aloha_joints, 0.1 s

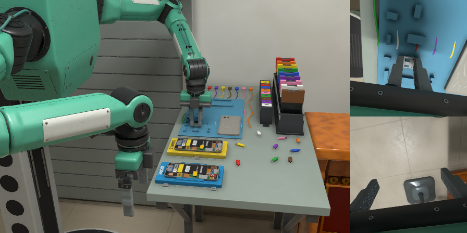R joints 63 79 -79 132 -104 82 -127, 395 -360 149, 0 0 -100, 0 100 0, 110. L joints 74 59 -109 118 66 -67 -24, 439 284 23, -1 0 -100, 100 1 -1, 19. Torso joints 692. Base. Camera 626 -1062 666, -18 89 -41, 98 18 -3
[1.298, 1.031, -1.894, 2.067, 1.155, -1.167, -0.419, 0.17, 1.106, 1.383, -1.373, 2.298, -1.806, 1.435, -2.220, 1.00, 0.692, 0.000, 0.000, 0.000]

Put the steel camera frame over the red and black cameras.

[1.315, 1.039, -1.882, 2.087, 1.172, -1.189, -0.418, 0.16, 1.106, 1.384, -1.373, 2.298, -1.807, 1.435, -2.220, 1.00, 0.692, 0.000, 0.000, 0.000]
